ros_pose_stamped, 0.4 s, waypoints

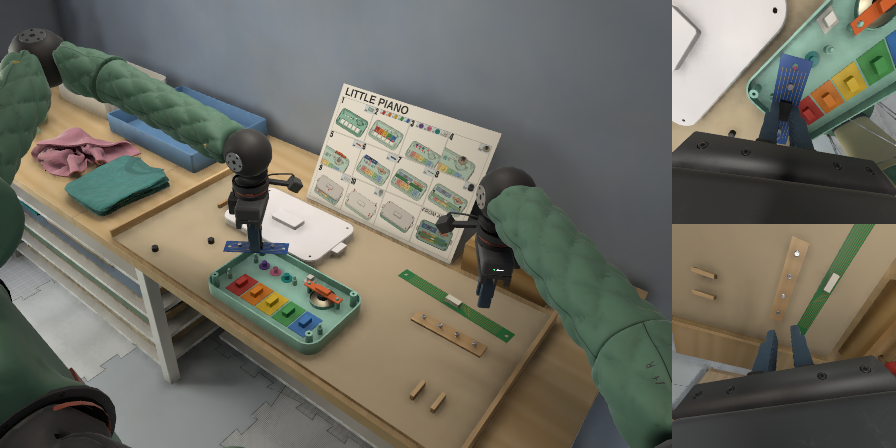R 736 -315 130, 0 0 -100, 82 58 0, 20. L 596 127 91, 0 0 -100, -78 -63 0, 15. Camera 33 -596 802, 60 54 -59, 67 -74 1
right_pose: {position: {x: 0.7363, y: -0.3149, z: 0.1298}, orientation: {x: 0.461, y: 0.887, z: 0.000, w: 0.001}}
right_gripper: {position: 0.0197}
left_pose: {position: {x: 0.5965, y: 0.1267, z: 0.0907}, orientation: {x: -0.903, y: 0.430, z: 0.003, w: 0.001}}
left_gripper: {position: 0.0147}

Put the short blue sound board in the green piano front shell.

right_pose: {position: {x: 0.7361, y: -0.3149, z: 0.1303}, orientation: {x: 0.457, y: 0.890, z: -0.001, w: 0.002}}
left_pose: {position: {x: 0.6025, y: 0.1070, z: 0.0904}, orientation: {x: -0.824, y: 0.566, z: -0.001, w: 0.000}}
left_gripper: {position: 0.0000}
